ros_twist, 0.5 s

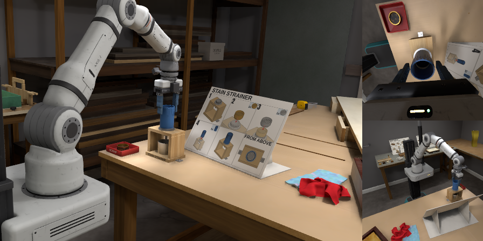R 656 129 193, 0 0 -100, 99 -10 0, 69. Camera -486 -833 506, 77 60 -23, 62 -78 5

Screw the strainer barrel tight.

twist: {linear: {x: 0.001, y: -0.001, z: 0.000}, angular: {x: 0.00, y: 0.00, z: 2.24}}
gripper: {position: 0.069}
